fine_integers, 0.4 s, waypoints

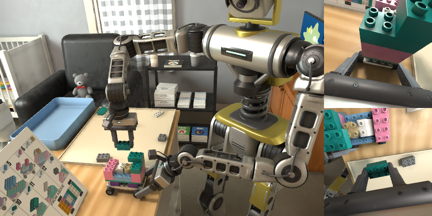R 424 -231 121, 1 0 -100, 72 -70 0, 46. L 437 -107 22, 51 -57 -64, -75 -66 0, 89. Base. Camera 787 502 686, -53 -71 -47, -78 62 -6
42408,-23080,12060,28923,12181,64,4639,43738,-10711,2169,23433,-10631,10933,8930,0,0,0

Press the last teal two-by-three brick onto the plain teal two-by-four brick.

44519,-16850,17151,29291,11380,-17,3652,43809,-10711,1979,23466,-10634,10886,7000,1,0,-2
